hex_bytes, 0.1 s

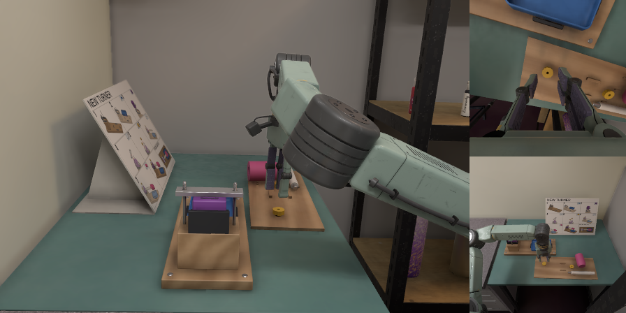R 107 313 890, -4 100 1, -27 -2 96, 37. Base. Camera 392, 1 27 96, 100 -3 0

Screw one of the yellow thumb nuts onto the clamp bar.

7F980182B80D7F2808B06800800800
